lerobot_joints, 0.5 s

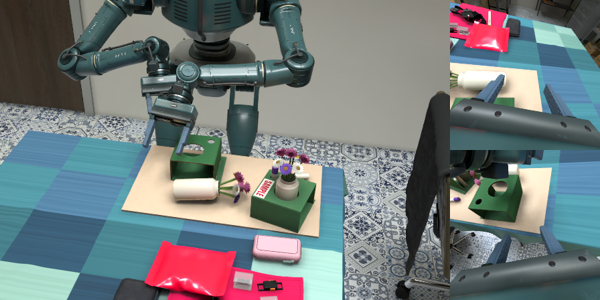R joints 39 34 -63 135 16 -88 -124, 411 -57 77, 66 25 -71, 35 -94 0, 60. L joints 73 18 -86 94 -160 70 76, 599 -16 115, 82 -16 -56, -18 -98 1, 82. Torso joints 332. Camera 1734 291 962, -80 -10 -59, -15 99 3
{"right_j1.pos": 39.3, "right_j2.pos": 33.9, "right_j3.pos": -63.3, "right_j4.pos": 134.6, "right_j5.pos": 16.2, "right_j6.pos": -88.3, "right_j7.pos": -124.3, "right_grip.pos": 55, "left_j1.pos": 73.2, "left_j2.pos": 17.6, "left_j3.pos": -86.0, "left_j4.pos": 94.3, "left_j5.pos": -159.6, "left_j6.pos": 69.8, "left_j7.pos": 76.1, "left_grip.pos": 75, "t1.pos": 332.2}

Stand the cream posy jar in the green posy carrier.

{"right_j1.pos": 39.3, "right_j2.pos": 33.9, "right_j3.pos": -63.3, "right_j4.pos": 134.6, "right_j5.pos": 16.2, "right_j6.pos": -88.3, "right_j7.pos": -124.3, "right_grip.pos": 55, "left_j1.pos": 72.8, "left_j2.pos": 17.3, "left_j3.pos": -83.9, "left_j4.pos": 93.1, "left_j5.pos": -157.0, "left_j6.pos": 71.5, "left_j7.pos": 77.8, "left_grip.pos": 75, "t1.pos": 332.3}
